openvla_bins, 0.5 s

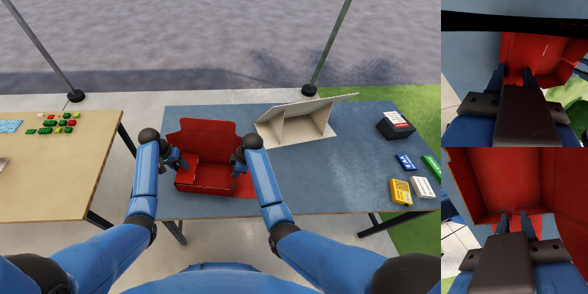R 65 108 875, -20 55 81, 10 -81 57, 27. L -175 90 882, 37 55 75, 92 -13 -36, 43. Base. Head 0 54. Camera 1634, 0 -59 -81

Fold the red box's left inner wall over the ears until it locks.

128 128 128 128 128 128 76 130 135 139 136 96 150 113 128 128 128 128 128
